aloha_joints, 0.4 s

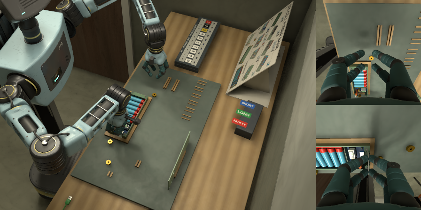R joints 99 43 -101 117 -79 85 -10, 377 -118 76, -13 1 -99, -14 -99 1, 0, tips 19 -6 131, 19 8 131, -19 7 130, -19 -7 130. L joints 113 45 -110 106 -76 83 48, 461 172 120, 0 0 -100, 99 -15 0, 15, tips 19 16 131, 19 -16 131, -19 -16 131, -19 16 131. Torso joints 632. Base. Camera 716 -782 1199, -15 58 -80, 97 25 0
[1.966, 0.782, -1.917, 1.843, -1.318, 1.441, 0.845, 0.14, 0.019, 0.016, 0.131, 0.019, -0.016, 0.131, -0.019, -0.016, 0.131, -0.019, 0.016, 0.131, 1.730, 0.749, -1.755, 2.037, -1.371, 1.477, -0.168, 0.00, 0.019, -0.006, 0.131, 0.019, 0.008, 0.131, -0.019, 0.007, 0.130, -0.019, -0.007, 0.130, 0.632, 0.000, 0.000, 0.000]

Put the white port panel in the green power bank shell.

[1.966, 0.782, -1.917, 1.843, -1.318, 1.441, 0.845, 0.14, 0.019, 0.016, 0.131, 0.019, -0.016, 0.131, -0.019, -0.016, 0.130, -0.019, 0.016, 0.131, 1.719, 0.742, -1.762, 2.038, -1.391, 1.461, -0.161, 0.00, 0.019, 0.005, 0.126, 0.019, -0.010, 0.122, -0.019, -0.007, 0.123, -0.019, 0.007, 0.123, 0.632, 0.000, 0.000, 0.000]
